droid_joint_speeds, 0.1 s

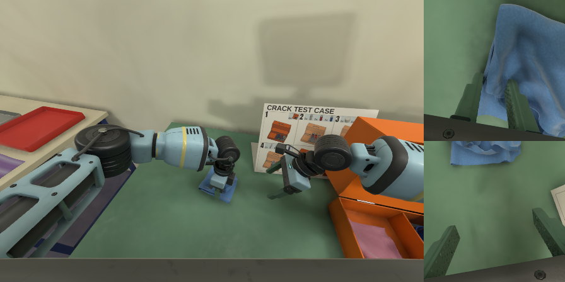R joints 93 65 -89 124 87 -59 -20, 403 -207 100, 11 42 -90, 97 -23 1, 90. L joints 98 3 -104 81 -86 81 -35, 406 -27 19, -19 9 -98, 90 -38 -21, 28. Torso joints 476. Base. Head 0 44. Camera 147 0 550, 72 0 -70, 0 -100 0

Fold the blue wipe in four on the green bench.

[0.00, 0.00, 0.00, 0.00, 0.00, 0.00, 0.00, 0.18, -0.02, -0.04, 0.00, -0.08, 0.00, 0.00, -0.04, 0.85, 0.000, 0.000, 0.000, 0.00, 0.00, 0.00]
